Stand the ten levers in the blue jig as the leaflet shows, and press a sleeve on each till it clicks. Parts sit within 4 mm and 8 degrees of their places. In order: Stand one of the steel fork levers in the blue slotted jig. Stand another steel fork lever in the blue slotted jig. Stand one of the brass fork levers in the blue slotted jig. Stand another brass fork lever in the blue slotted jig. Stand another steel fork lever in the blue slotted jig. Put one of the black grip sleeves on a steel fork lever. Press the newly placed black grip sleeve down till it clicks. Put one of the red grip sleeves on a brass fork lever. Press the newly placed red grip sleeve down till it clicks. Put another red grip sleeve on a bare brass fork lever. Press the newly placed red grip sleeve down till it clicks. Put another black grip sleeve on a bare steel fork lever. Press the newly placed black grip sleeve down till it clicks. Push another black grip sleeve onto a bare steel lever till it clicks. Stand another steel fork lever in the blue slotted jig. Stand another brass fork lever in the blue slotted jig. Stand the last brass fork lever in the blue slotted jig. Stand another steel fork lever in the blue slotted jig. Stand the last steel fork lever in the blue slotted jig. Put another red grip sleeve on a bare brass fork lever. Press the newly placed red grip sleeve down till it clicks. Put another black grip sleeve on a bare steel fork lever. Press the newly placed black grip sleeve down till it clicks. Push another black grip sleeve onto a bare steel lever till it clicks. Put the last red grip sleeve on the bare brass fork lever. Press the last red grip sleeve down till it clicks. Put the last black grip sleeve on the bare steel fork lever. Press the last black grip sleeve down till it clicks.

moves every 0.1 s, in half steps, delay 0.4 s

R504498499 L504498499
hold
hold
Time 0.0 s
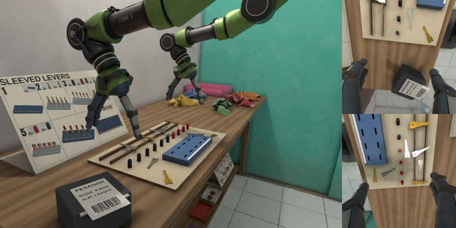C515 R514550492500600500411500546126t500425646i512574647m488574647e571463462 L463550394500600500589500454126t500575645i512426647m488426647e519463364

R502496498 L502496498
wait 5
R503498496t500501500i500499500m500499500 L502498498502498502500
R493496495504510503500t500509500i500491500m500491500 L491502492503492509500
R481494491507520507500t500512500i500488500m500488500 L478506486505482515500
R466488486512534510500t500511499i500489499m500489499 L461510479510470524500
R455484478514546513500t500510499i500490499m500490499 L446510470514458533500
R447478468514560515500t500511500i500489500m500489500 L434504458519446542500
R444474459512570514500t500512500i500488500m500488500 L428498448524436547500
R446468450508576514500t500512500i500488499m500488499 L429486440526430547500
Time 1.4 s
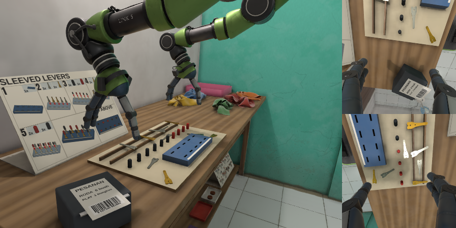C515 R512550491499600501414498550115t500433646i512565647m488565647e571464462 L461550394496600501590504457126t500575645i512426647m488426647e520465363

R450462442502578511500t500512495i500488494m500488494 L434474435528426546500
R458460431495580507500t500512489i500487488m500487488 L444462429531426544500
R465458425489578504500t500513485i500487486m500487486 L451454424533426541500
R473458424484572501500t500511489i500489490m500489490 L462444420534426539500
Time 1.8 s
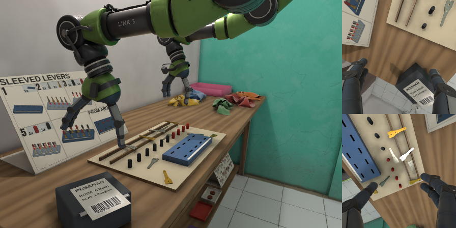C515 R504547487494599511433488573087t500447646i512551647m488551647e572466459 L450552388475596506595526485126t500575645i512426647m488426647e526472355

R479460425482562499500t500511494i500490495m500490495 L470436417536426537500
R485464436482550499500t500510498i500491499m500491499 L483428416538426535500
R492470446482540497500t500509500i500493500m500493500 L491422415541428534500
R495476459486528498500t500506497i500495498m500495498 L503416415543430532500
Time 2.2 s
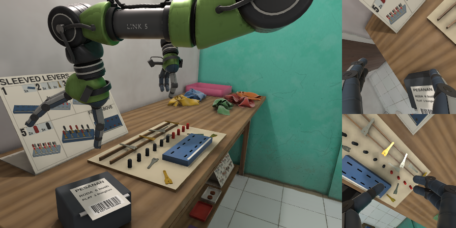C515 R495541477495599513473486595053t500464635i512534635m488534635e573469454 L439547377449586505583547530126t500575645i512426647m488426647e536480345

R499482471490518498500t500503500i500497500m500497500 L511410417545434531500
R501490484494510499500t500505498i500496499m500496499 L521406418548436529500
R501494494t500512493i500491496m500491496 L527402419550438529500
Rt500502500i500499500m500499500 L536398423550440527500
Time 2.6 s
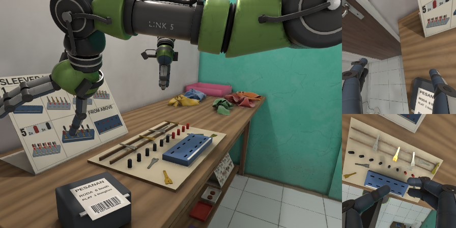C515 R492535466499600505504495600029t500476630i512523631m488523631e575471451 L434535363433574497551550570126t500575645i512426647m488426647e549486338

R502498500t500507497i500494498m500494498 L542394426552444528500
Rt500495505i500502503m500502503 L549390430554448528500
Ri500502502m500502502 L555390435554452528500
L555396443550458525500
